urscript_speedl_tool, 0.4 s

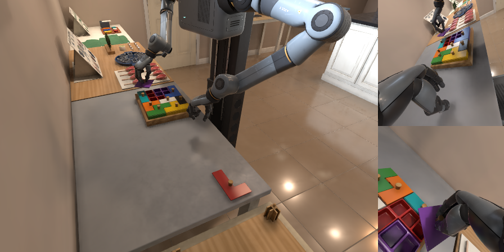R -256 551 1156, -2 100 -1, -83 -2 -55, 5, tips 17 35 123, 25 58 125, 6 55 124, -13 42 57. L 48 562 807, -1 100 1, 89 2 -45, 31, tips 17 -23 124, 26 -70 124, 6 -71 125, -13 -40 67. Base. Camera 674, 0 61 80, 100 0 0

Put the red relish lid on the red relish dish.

speedl(in_tool([0.107, -0.157, 0.018, -0.02, 0.02, -0.94]), a=5) # right
rq_move(255) # right
set_thumb([0.000, 0.000, 0.000]) # right
set_index([0.000, 0.000, 0.000]) # right
set_middle([0.000, 0.000, 0.000]) # right
set_ring([0.000, 0.000, 0.000]) # right
speedl(in_tool([-0.193, 0.203, -0.006, -0.01, 0.00, -0.18]), a=5) # left
rq_move(173) # left
set_thumb([0.000, 0.000, 0.000]) # left
set_index([0.000, 0.000, 0.000]) # left
set_middle([0.000, 0.000, 0.000]) # left
set_ring([0.000, 0.000, 0.000]) # left
set_base([0.000, 0.000, 0.000])
